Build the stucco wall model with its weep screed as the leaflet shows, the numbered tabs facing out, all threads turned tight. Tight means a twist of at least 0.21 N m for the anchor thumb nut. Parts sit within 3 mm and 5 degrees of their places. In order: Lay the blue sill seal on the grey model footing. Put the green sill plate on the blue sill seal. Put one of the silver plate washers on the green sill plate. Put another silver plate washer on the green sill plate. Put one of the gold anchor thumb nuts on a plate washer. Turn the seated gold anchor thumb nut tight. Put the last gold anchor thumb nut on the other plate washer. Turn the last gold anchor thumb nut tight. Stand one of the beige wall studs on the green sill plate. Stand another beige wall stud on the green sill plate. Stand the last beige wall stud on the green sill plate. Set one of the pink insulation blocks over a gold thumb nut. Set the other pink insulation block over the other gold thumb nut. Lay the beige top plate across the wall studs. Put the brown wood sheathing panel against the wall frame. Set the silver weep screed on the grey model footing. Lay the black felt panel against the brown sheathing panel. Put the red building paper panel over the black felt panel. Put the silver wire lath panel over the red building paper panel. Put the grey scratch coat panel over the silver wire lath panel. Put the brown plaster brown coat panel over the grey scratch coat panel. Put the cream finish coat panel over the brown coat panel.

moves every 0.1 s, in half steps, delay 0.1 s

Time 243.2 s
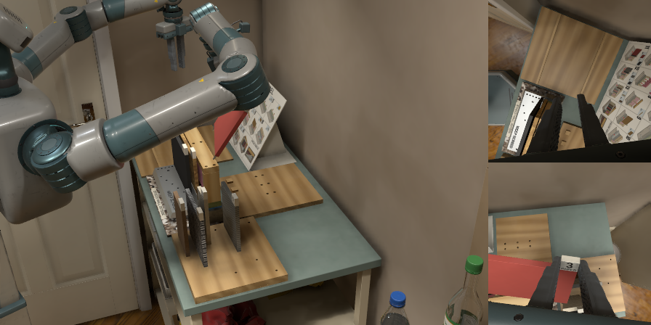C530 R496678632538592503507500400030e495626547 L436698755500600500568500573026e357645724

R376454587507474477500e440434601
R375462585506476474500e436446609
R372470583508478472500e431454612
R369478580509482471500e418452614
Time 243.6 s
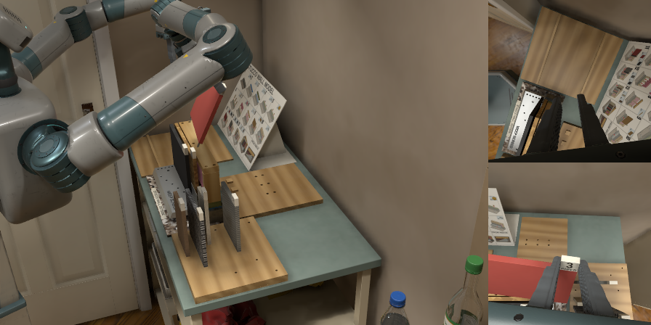C530 R477671646549586511521500402030e486614561 L436698755500600500568500573026e357645724

R366484578509484471500e397436612
R363490572510488469500e383434613
R362498567512490468500e375448617
R367518560513492466500e381486627
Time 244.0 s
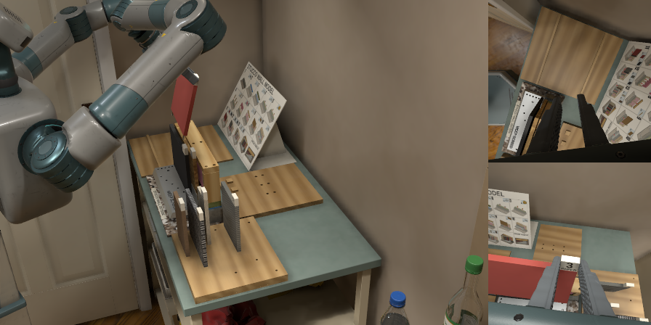C530 R457669658562576518529500404030e471604579 L436698755500600500568500573026e357645724

R377540555513494466500e386516631
R401574545512496471500
R428604536509498477500
R459628523507498485500
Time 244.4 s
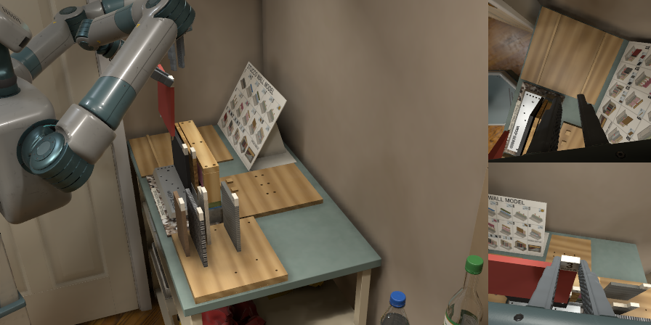C530 R439676668574563524531500405030e453603599 L436698755500600500568500573026e357645724

R486642514505500491500
R505650507
R515652504501500498500
R517652501
